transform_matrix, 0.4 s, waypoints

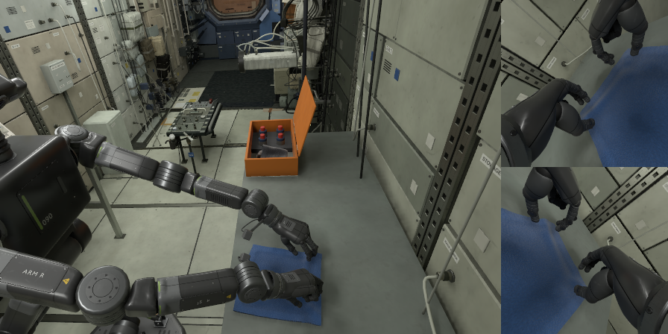R 751 -78 42, 33 0 -95, 82 49 29, 35, tips 15 21 124, 25 70 127, 7 72 126, -10 41 63, -22 40 56. L 750 74 43, 32 1 -95, -84 47 -28, 37, tips 15 -21 125, 24 -71 127, 7 -74 126, -10 -41 62, -21 -39 57. Base. Camera 690 -564 797, -10 83 -55, 99 8 -7
right matrix: -0.463 0.824 0.326 0.751 0.872 0.489 0.002 -0.078 -0.158 0.286 -0.945 0.042; gripper: 0.035; thumb: 0.015 0.021 0.124; index: 0.025 0.070 0.127; middle: 0.007 0.072 0.126; ring: -0.010 0.041 0.063; little: -0.022 0.040 0.056
left matrix: -0.442 -0.837 0.323 0.750 -0.884 0.468 0.005 0.074 -0.156 -0.284 -0.946 0.043; gripper: 0.037; thumb: 0.015 -0.021 0.125; index: 0.024 -0.071 0.127; middle: 0.007 -0.074 0.126; ring: -0.010 -0.041 0.062; little: -0.021 -0.039 0.057
base: 0.000 0.000 0.000

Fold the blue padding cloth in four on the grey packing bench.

right gripper: 0.050; thumb: 0.015 0.014 0.124; index: 0.024 0.080 0.125; middle: 0.007 0.080 0.125; ring: -0.010 0.040 0.066; little: -0.022 0.040 0.059
left matrix: -0.435 -0.841 0.322 0.750 -0.887 0.462 0.008 0.073 -0.155 -0.283 -0.947 0.043; gripper: 0.051; thumb: 0.015 -0.014 0.125; index: 0.024 -0.080 0.125; middle: 0.007 -0.079 0.125; ring: -0.010 -0.041 0.065; little: -0.021 -0.039 0.059
